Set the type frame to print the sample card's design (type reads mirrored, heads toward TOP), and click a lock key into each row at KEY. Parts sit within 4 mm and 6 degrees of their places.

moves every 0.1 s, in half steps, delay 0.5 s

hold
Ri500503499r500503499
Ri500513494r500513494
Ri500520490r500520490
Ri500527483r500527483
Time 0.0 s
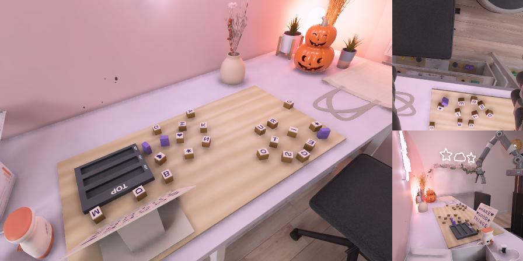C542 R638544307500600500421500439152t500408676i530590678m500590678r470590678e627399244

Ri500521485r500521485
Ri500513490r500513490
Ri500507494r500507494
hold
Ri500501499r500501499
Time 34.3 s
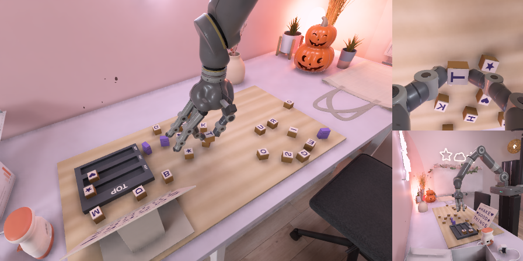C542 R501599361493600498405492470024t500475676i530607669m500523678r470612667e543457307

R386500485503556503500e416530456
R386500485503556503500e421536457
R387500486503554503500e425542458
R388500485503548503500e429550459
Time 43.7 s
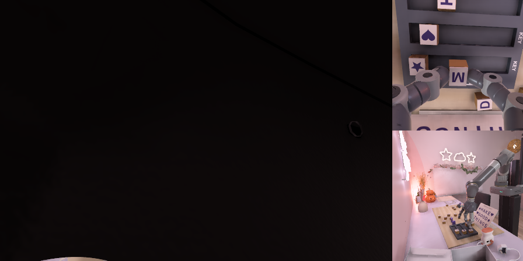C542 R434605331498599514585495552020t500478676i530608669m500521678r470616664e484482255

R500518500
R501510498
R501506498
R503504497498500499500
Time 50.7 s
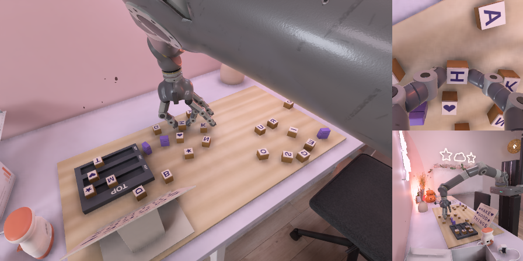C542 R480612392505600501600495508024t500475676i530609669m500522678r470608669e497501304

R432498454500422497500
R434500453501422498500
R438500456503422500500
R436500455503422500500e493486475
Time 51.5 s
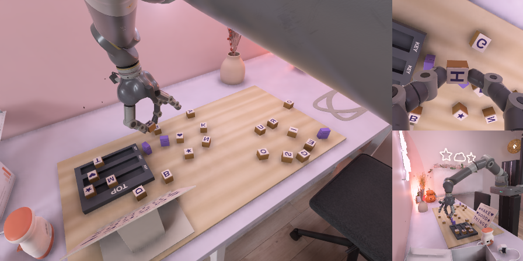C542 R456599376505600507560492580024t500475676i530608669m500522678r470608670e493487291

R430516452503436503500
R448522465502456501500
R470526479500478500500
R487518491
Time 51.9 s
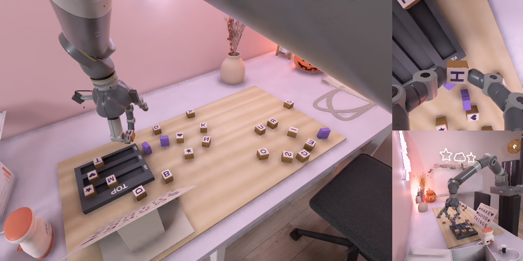C542 R440600364499599511497489599024t500475676i530608669m500522678r470608670e492485286

hold
hold
R503498500500500503500
R500500500
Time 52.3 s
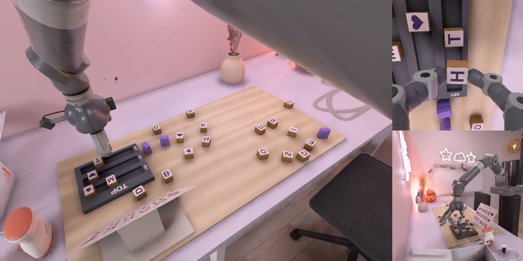C542 R426603354494599512452487587024t500475676i530608669m500522678r470608670e491486285

R500500500500500500500
hold
hold
R503500503500498500500
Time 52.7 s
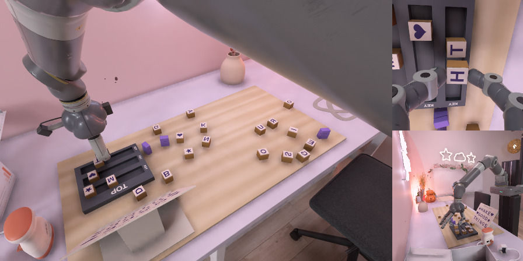C542 R424605353493599511449487585024t500475676i530608669m500522678r470608670e490488285

R505502504500496497500
R503512503
R500522500
R501522498
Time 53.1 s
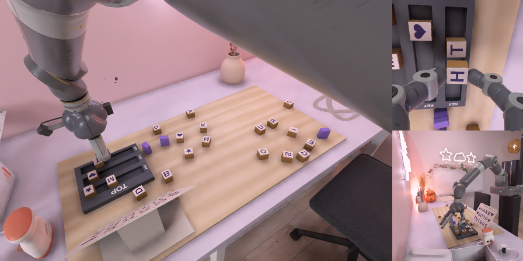C542 R424605353493599511449486585024t500475676i530608669m500522678r470608670e490487285

R501516498
R501510498
R501506498
R501504498497500500500
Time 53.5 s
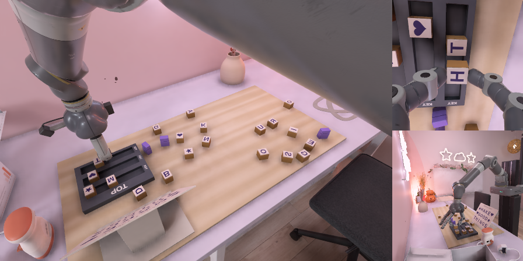C542 R425606354494599511447487584024t500475676i530608669m500522678r470608670e490489286

R500502500494500498500
R499504504491500495500
R496506505490500494500
R490506499493500496500
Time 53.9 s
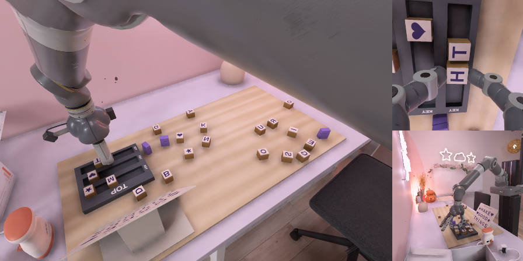C542 R425610353494599511447487584024t500475676i530608669m500522678r470608670e489491286

R484502491496500499500
R479500487
R479498487
R481500489
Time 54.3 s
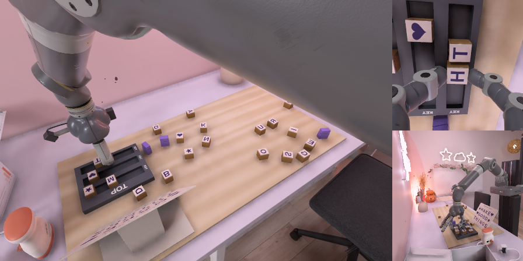C542 R425611354496600507447491585024t500475676i530608669m500522678r470608670e489493288

R481500489
hold
hold
hold
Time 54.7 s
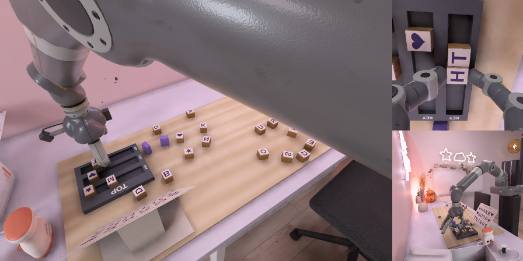C542 R421612352498600503447496585024t500475676i530608669m500522678r470608670e488498290

R500498500
hold
hold
hold
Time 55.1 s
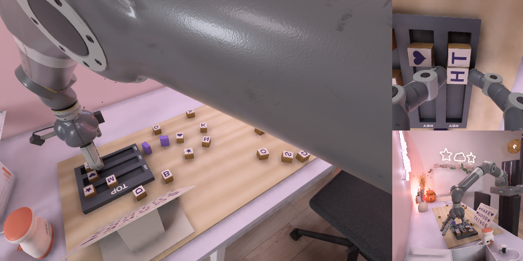C542 R418612350498600504447496585024t500475676i530608669m500522678r470608670e487500289

Rt500502499m500497499
Rt500501500m500499500
Rt500498500m500501500
Rt500497500m500503500
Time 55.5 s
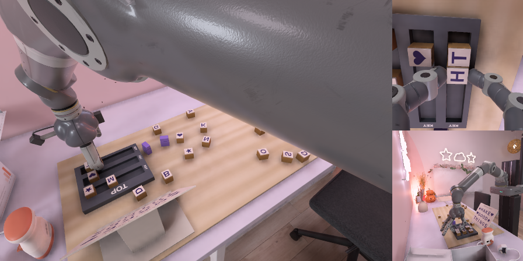C542 R418612350498600504447496585024t500475676i530608669m500522678r470608670e487500289

Rt500497500
hold
Ri500507495m500502500r500507495
Ri500512492r500512491
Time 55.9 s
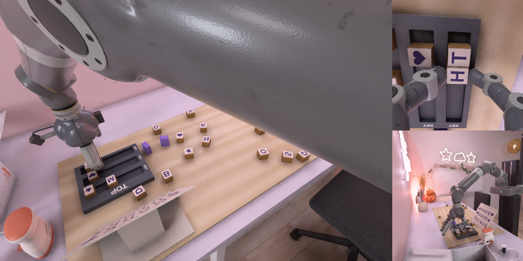C542 R418612350498600504447496585025t500474676i530608669m500523678r470608670e487500289

R506486505500498500500i500513491r500513490
R518464516500494500500i500509493r500509493
R539454534500484500500i500505496r500506495
R563464555500470500500
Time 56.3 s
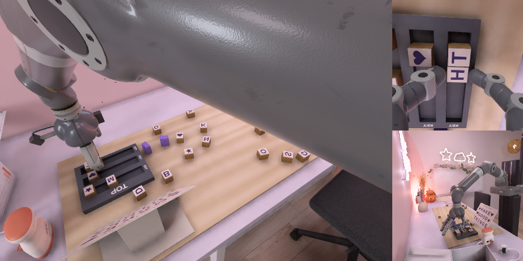C542 R418612350498600503447496585030t500472676i530608669m500525678r470608670e487500289

R580480570498460499500i500502498
R584490574498456499500i500502498r500501499
R583496572500452500500
R583500572500448500500i500503497
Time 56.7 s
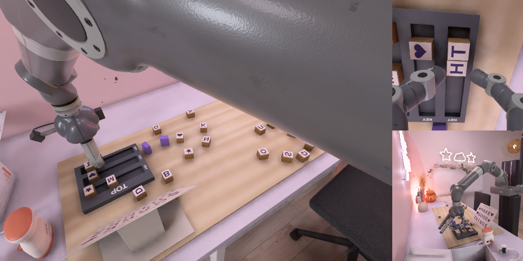C542 R419608351498600504445496584032t500471676i530622660m500527678r470621660e488497289

R584500574500446500500
R584500574500446500500
R583500572500444500500i500504496
R583500572500446500500
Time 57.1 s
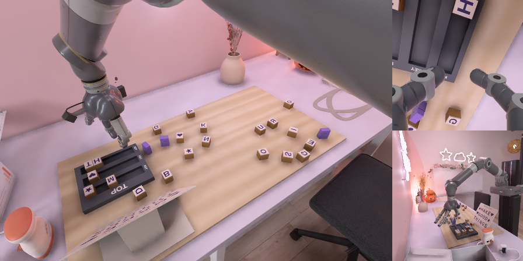C542 R435603366497600503424496565032t500471676i530622659m500527678r470624657e497490298

R584500574500448500500
R584500574501450498500
R581502571500456500500
R578506568500462500500
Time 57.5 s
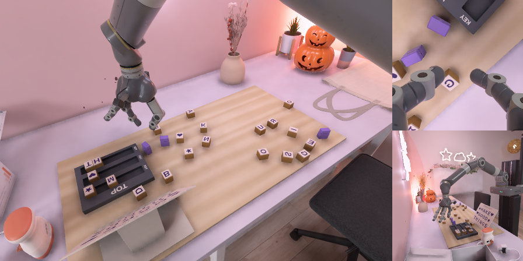C542 R453602382496600501404495529032t500471676i530622660m500527678r470624657e509488311

R566512558500470500500
R547518541500482500500
R524516524501492498500
hold
